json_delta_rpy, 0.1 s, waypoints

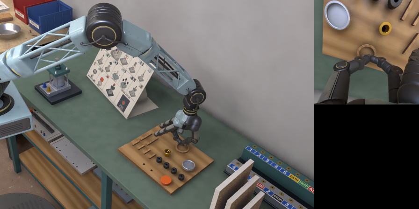R 751 -331 48, 0 0 -100, -51 86 0, 0, tips 0 -2 170, 30 123 159, 0 17 173, -30 125 157. Camera -99 -1224 1187, 48 63 -61, 84 -54 10

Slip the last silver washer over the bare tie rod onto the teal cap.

{"arm": {"position": {"x": -4.8, "y": 21.2, "z": -2.6}, "rotation": {"roll": 0.2, "pitch": 0.0, "yaw": -0.5}, "grip": 0.01, "thumb": {"thumb_x": 0.0, "thumb_y": 3.9, "thumb_z": -1.8}, "index": {"index_x": 0.0, "index_y": 1.7, "index_z": -1.3}, "middle": {"middle_x": 0.0, "middle_y": -8.9, "middle_z": -3.9}, "ring": {"ring_x": 0.0, "ring_y": -1.3, "ring_z": 1.4}}}
